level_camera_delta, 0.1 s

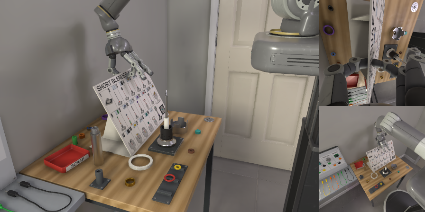R -146 302 1074, 25 96 -9, 90 -26 -35, 1, tips 0 -15 158, 30 102 174, 0 9 159, -30 94 176. Base. Camera 1326, -1 38 93, 100 1 0

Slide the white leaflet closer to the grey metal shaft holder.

R499500498500500500499t500505497i500506496m500495497r500500500 B500500500
